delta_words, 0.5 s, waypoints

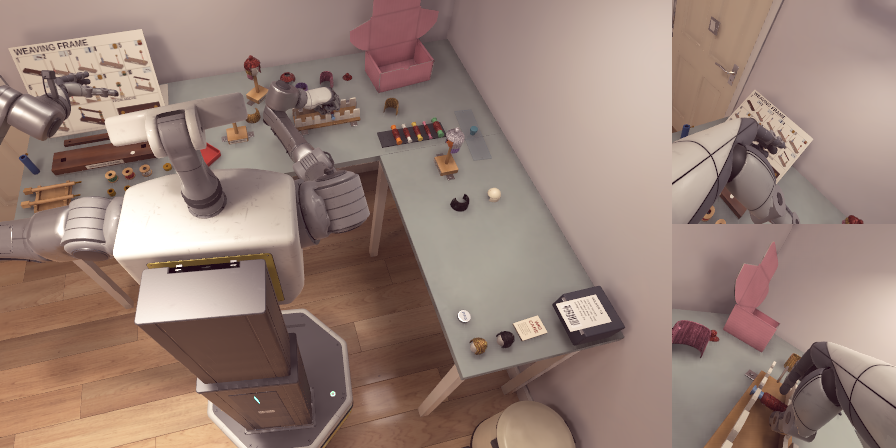R -25 1113 1182, 36 91 20, 88 -40 25, 15, tips 15 29 134, 17 72 136, 7 48 77, -11 43 70. L -614 757 900, 56 43 71, 82 -14 -56, 104, tips 9 10 133, 25 -112 135, 6 -113 135, -11 -113 131. Base. Camera 1954, -1 85 53, 100 1 0

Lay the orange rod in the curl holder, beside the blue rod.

R right 14 up 54 near 6 tipnear 4 ccw 5 tipright 3 open 27t497481500i500520500m500500503r500500501 L right 0 tipaway 0 B500500500
